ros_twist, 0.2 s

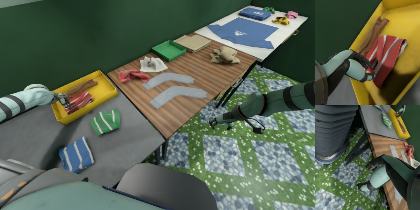R 422 -209 854, 0 -24 -97, 2 97 -24, 53, tips 13 7 104, 18 72 106, 3 72 105. L 371 651 839, -6 -5 -100, -71 -70 8, 21, tips 13 -23 104, 18 -56 106, 3 -58 105. Base. Head 14 49. Camera 120 21 1382, 56 16 -81, 25 -97 -2

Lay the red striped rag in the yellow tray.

right_twist: {linear: {x: 0.000, y: 0.000, z: 0.000}, angular: {x: 0.00, y: 0.00, z: 0.00}}
right_gripper: {position: 0.053}
right_thumb: {thumb_x: 0.000, thumb_y: 0.000, thumb_z: 0.000}
right_index: {index_x: 0.000, index_y: 0.000, index_z: 0.000}
right_middle: {middle_x: 0.000, middle_y: 0.000, middle_z: 0.000}
left_twist: {linear: {x: 0.033, y: 0.020, z: -0.016}, angular: {x: 0.19, y: -0.25, z: 0.27}}
left_gripper: {position: 0.019}
left_thumb: {thumb_x: 0.000, thumb_y: 0.019, thumb_z: 0.004}
left_index: {index_x: 0.000, index_y: -0.009, index_z: 0.004}
left_middle: {middle_x: 0.002, middle_y: 0.006, middle_z: -0.003}
cmd_vel: {linear: {x: 0.000, y: 0.000}, angular: {z: 0.00}}
head: {pan: 0.00, tilt: 0.00}
